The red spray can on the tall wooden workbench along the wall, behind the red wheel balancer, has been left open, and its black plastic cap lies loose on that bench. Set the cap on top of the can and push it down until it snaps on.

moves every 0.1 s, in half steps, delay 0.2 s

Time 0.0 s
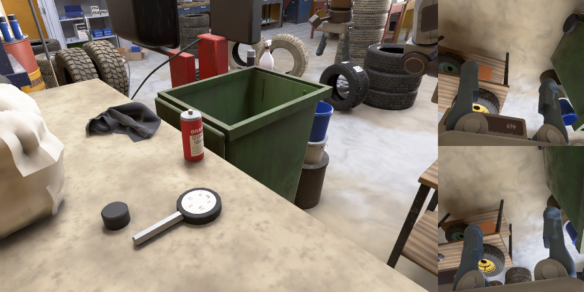C531 R581558468500600500436500577072e640506472 L634559395500600500436500577072e699509401

hold
B502498503
B506492510
B511483520
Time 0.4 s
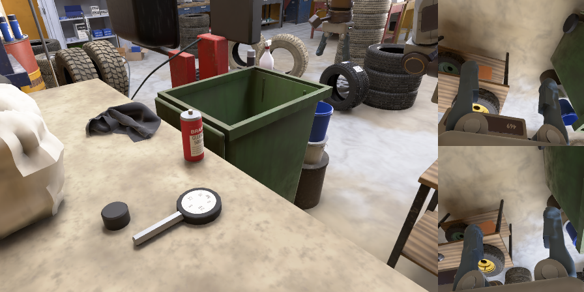C531 R581558468500600500436500577072e639506472 L634559395500600500436500577072e699509401

B517475530
B523468539
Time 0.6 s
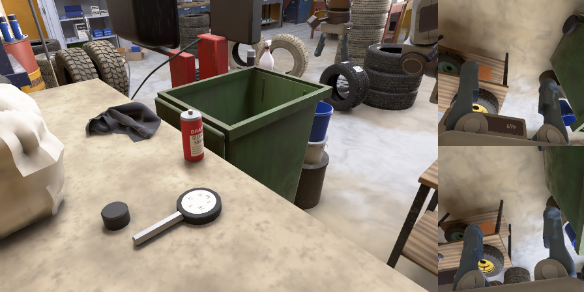C531 R577558465500600500434500575072e635506471 L631559394500600500434500575072e697509402

B528462547
B532457554
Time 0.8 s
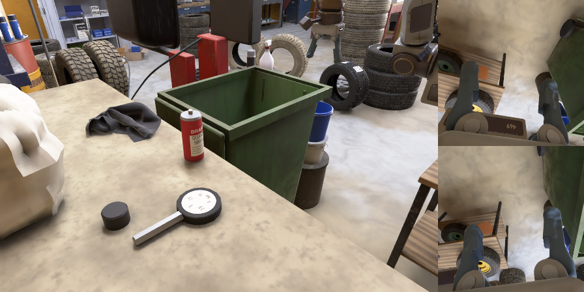C531 R568558460500600500430500571072e626506469 L627559392500600500429500571072e692509403

B535453560
B538450564
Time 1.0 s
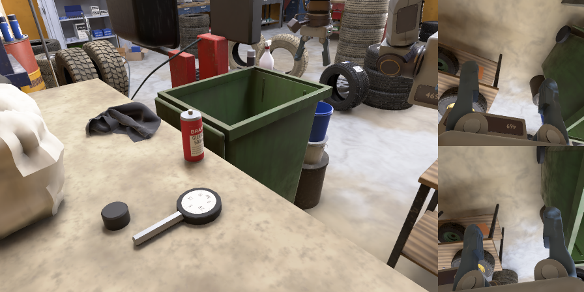C531 R557558451500600500424500565072e613506465 L621559389500600500424500565072e684509405

B540447567
B541446568
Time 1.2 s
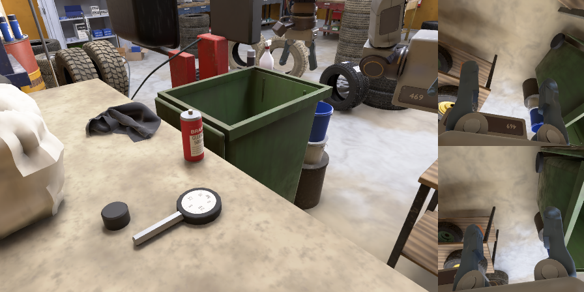C531 R544558440500600500418500557072e599506459 L614559384500600500418500557072e676509407

B540447567
B539449565
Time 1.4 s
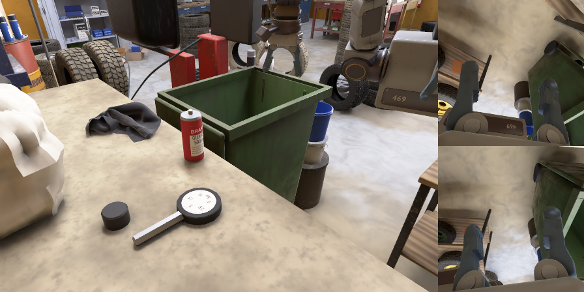C531 R535558430500600500414500551072e592506456 L609559380500600500414500550072e671509407

B537451562
B534454558
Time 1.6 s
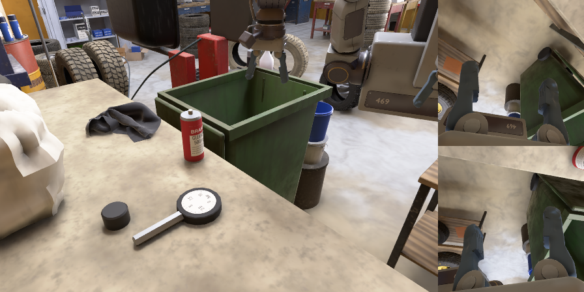C531 R521558413500600500408500539072e571506443 L601559372500600500408500539072e657509407

B530459552
B526465544
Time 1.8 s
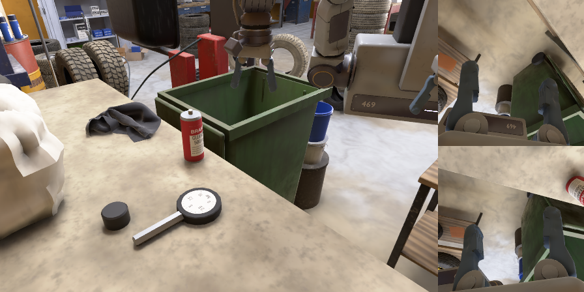C531 R513558399500600500405500531072e560506433 L596559366500600500405500530072e649509406

B521472536
B515479527
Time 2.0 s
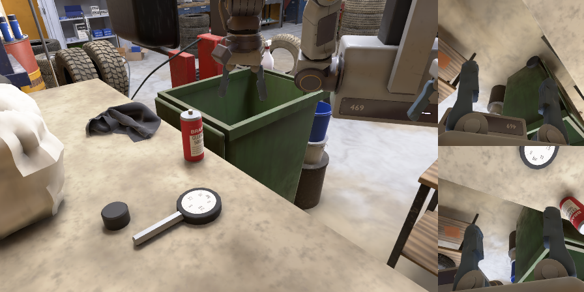C531 R507558388500600500403500524072e552506426 L593559361500600500403500523072e642509404

B509486517
B504494507
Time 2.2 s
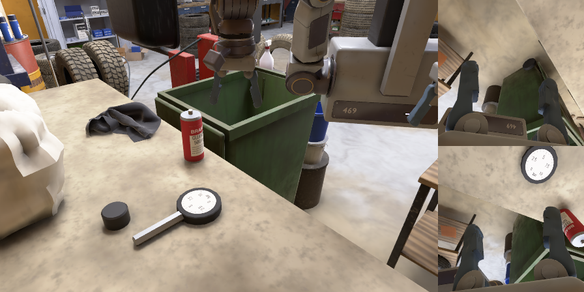C531 R505558382500600500402500520072e549506423 L591559358500600500402500520072e640509404

hold
hold
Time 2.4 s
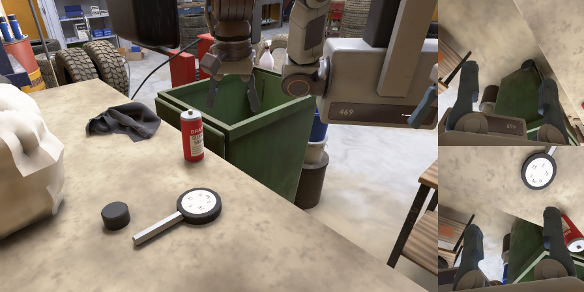C531 R504558378500600500402500518072e546506419 L590559356500600500402500518072e637509403

hold
hold
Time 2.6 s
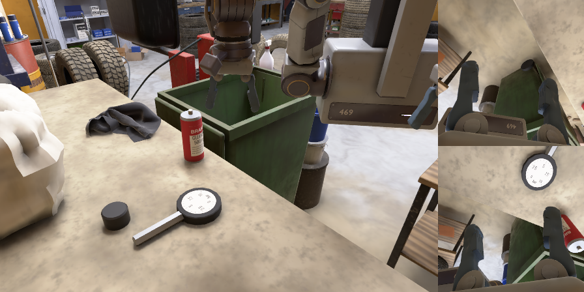C531 R504558379500600500402500518072e546506419 L591559357500600500402500518072e638509403

hold
R482514502499506502500
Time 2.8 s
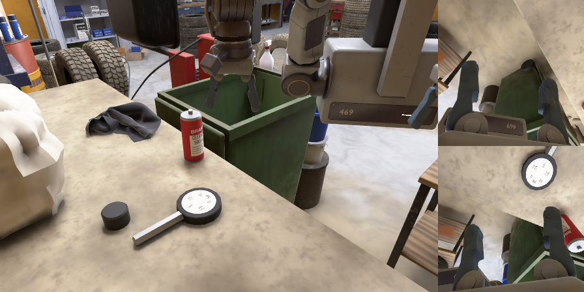C531 R504558379500600500402500518072e546506419 L591559357500600500402500518072e638509403

R461528507496510502500e499506487
R436546511494520505500e494512477
R419560514491526506500
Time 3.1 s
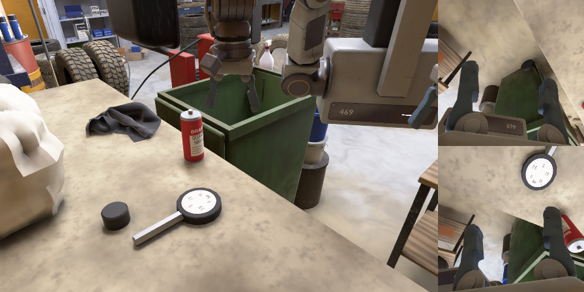C531 R503559379500600500402500520072e546506418 L591559357500600500402500518072e638509403

R408568516489534509500
R402572517488538511500
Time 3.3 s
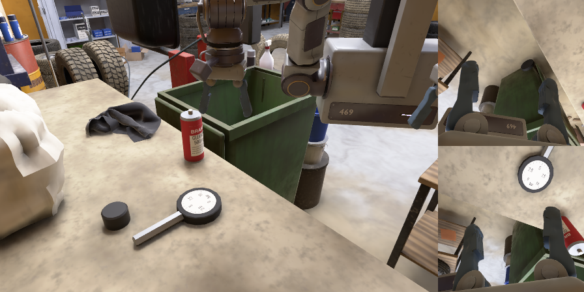C531 R497563380499600498403499525072e545507416 L591559357500600500402500518072e638509403

R402572514486542512500
R402572514485544514500
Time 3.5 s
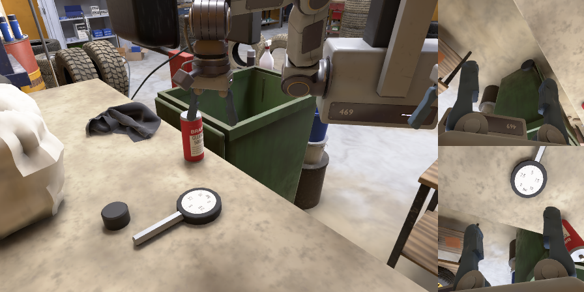C531 R490568381497600495406499534072e542510413 L591559357500600500402500518072e638509403

R405572514485544514500
R408572513485544514500
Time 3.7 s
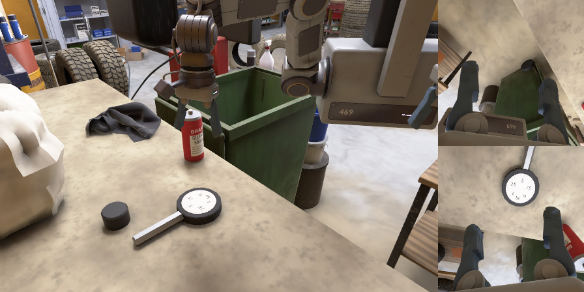C531 R482574382493599492411498545072e539512411 L591559357500600500402500518072e638509403

R409572512485544511500
R408574509485544511500
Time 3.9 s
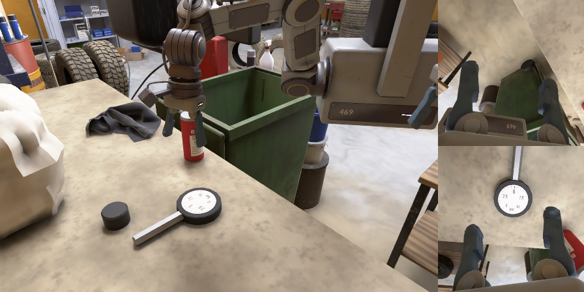C531 R475580383489599489417497555072e535514409 L591559357500600500402500518072e638509403

R405578506485544511500
R402582504486544512500
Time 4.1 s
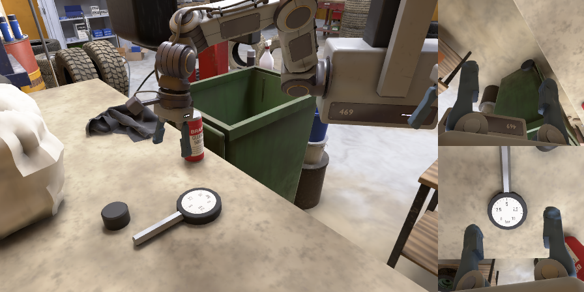C531 R467586384484598487424497565072e530517408 L591559357500600500402500518072e638509403

R400588503486542512500
R402590500486538512500
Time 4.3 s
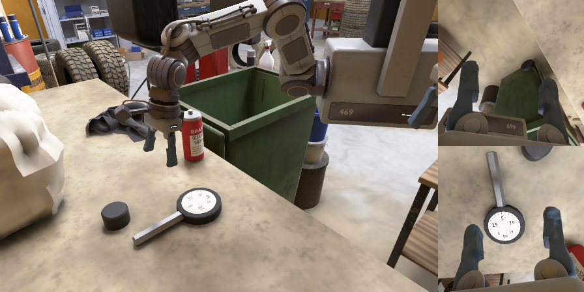C531 R460592384480597485433498574072e524521407 L591559357500600500402500518072e638509403

R412586497489528509500
R424578493493518507500
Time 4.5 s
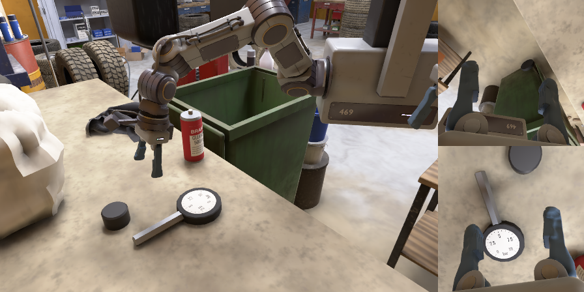C531 R452599384475596484442498581072e518526407 L591559357500600500402500518072e638509403

R443564491
R458550490
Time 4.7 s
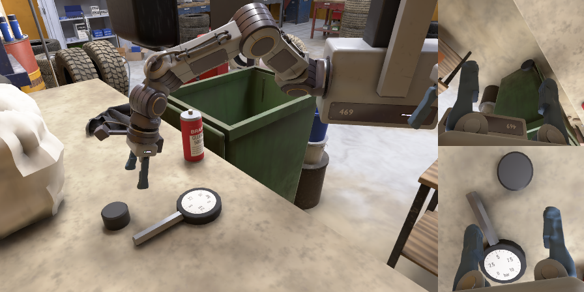C531 R444606384472595484448499586072e512532407 L591559357500600500402500518072e638509403

R476530493
hold
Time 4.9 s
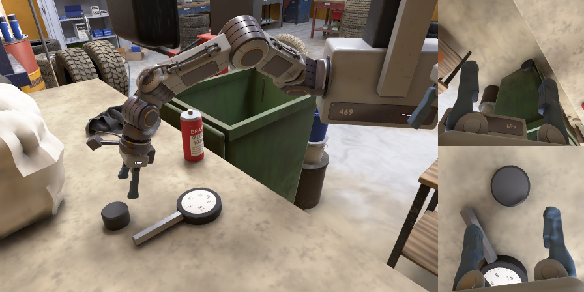C531 R440612383471594484450500587072e509536407 L591559357500600500402500518072e638509403

hold
R498502499
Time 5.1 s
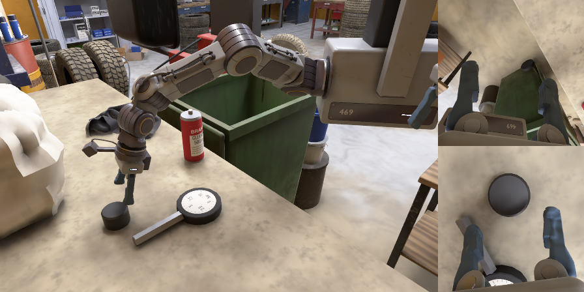C531 R438614382471594484450500587072e507538408 L591559357500600500402500518072e638509403

hold
hold
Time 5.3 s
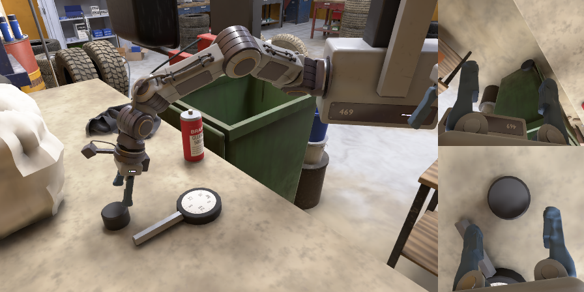C531 R438614382470594483450500587072e507538408 L591559357500600500402500518072e637509403

R490516493
R482532487500502500500
R474548484
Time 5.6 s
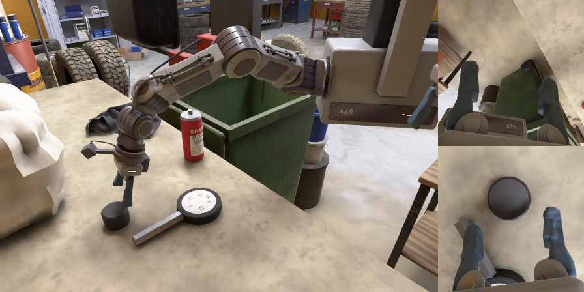C531 R438614382470594483450500587072e507538408 L591559357500600500402500518072e637509403

R473554483
R475552487
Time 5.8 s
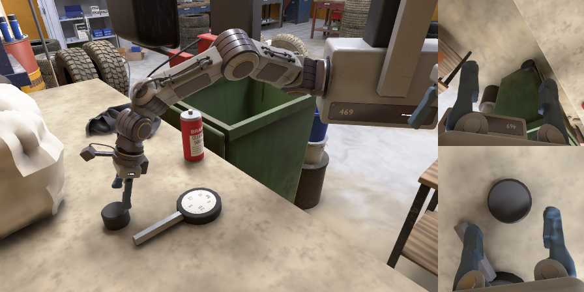C531 R436617381470594484451500587072e505542408 L591559357500600500402500518072e637509403

R479546488497500500500
R486536492
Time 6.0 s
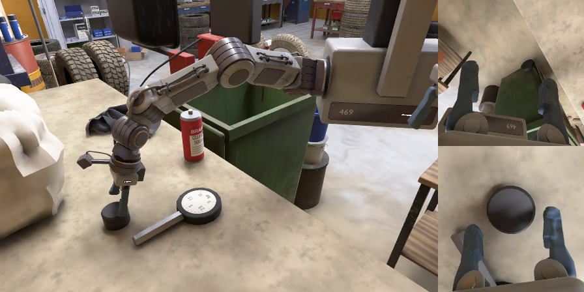C531 R434622380470594484451500587072e502547409 L591559357500600500402500518072e637509403

R489526495
R492516497
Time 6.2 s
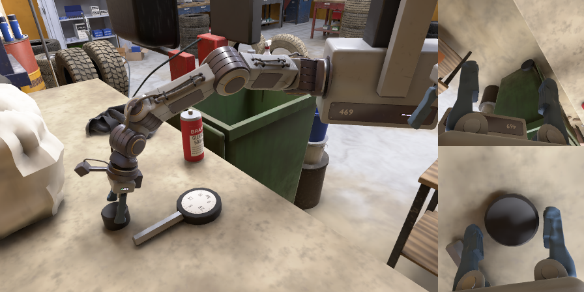C531 R432626379470594483451500587072e501551409 L591559357500600500402500518072e637509403

hold
hold
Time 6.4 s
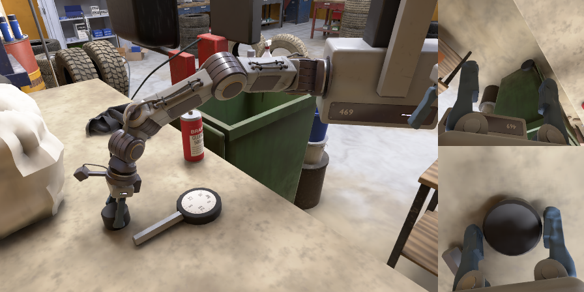C531 R431628378470594483451500587072e500553410 L591559357500600500402500518072e637509403

R500500500500500500491
hold
